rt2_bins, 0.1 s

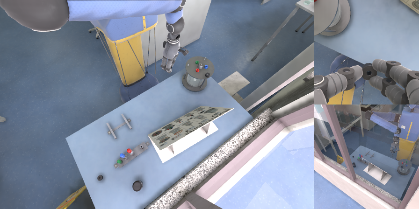R 536 3 255, 0 0 -100, 41 -91 0, 12, tips 0 -18 175, 15 19 177, -15 15 177. Base. Camera 962 -373 922, -35 24 -90, 55 83 0

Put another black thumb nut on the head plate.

0 128 146 131 128 127 157 255 128 128 128 128 128 128 128 128 128 128 128 128
